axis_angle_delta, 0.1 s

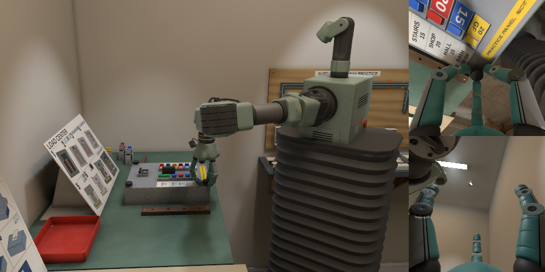R 205 -202 345, -1 15 99, 90 -43 7, 142, tips 0 -82 147, 71 41 147, -71 41 147. L 350 359 86, 0 0 -100, 20 -98 0, 32, tips 0 24 146, 21 -12 146, -21 -12 146. Base. Camera -333 1317 604, 56 -78 -29, -81 -59 1

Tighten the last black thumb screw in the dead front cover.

right position: 0.0 0.0 0.0; thumb: 0.0 0.0 0.0; index: 0.0 0.0 0.0; middle: 0.0 0.0 0.0
left position: 0.0 0.0 -0.1; rotation: 0.00 0.00 1.00 38.5; gripper: 3.2; thumb: 0.0 0.0 0.0; index: 0.0 0.0 0.0; middle: 0.0 0.0 0.0
base: 0.0 0.0 0.0
